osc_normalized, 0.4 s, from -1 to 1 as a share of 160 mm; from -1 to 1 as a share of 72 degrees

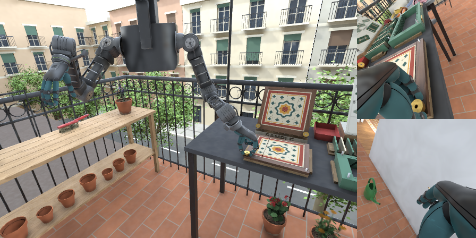R 556 -243 374, 0 0 -100, 100 0 0, 96, tips 15 -12 123, 21 106 124, 4 106 125, -13 107 122. L 426 516 43, -1 1 -100, -16 -99 -1, 20, tips 16 -29 124, 23 -64 125, 6 -65 125, -10 -40 65. Base. Camera 1209 273 533, -93 -10 -36, -8 99 -6

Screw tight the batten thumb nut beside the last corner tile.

[0.000, 0.000, 0.000, 0.000, 0.000, 0.000, -1.00, 0.000, 0.000, 0.000, 0.000, 0.000, 0.000, 0.000, 0.000, 0.000, 0.000, 0.000, 0.000, -0.014, -0.010, 0.004, -0.004, 0.001, -0.671, 0.93, -0.002, -0.038, -0.011, -0.005, 0.034, -0.011, 0.000, 0.029, -0.007, 0.000, 0.005, -0.024, 0.000, 0.000, 0.000]
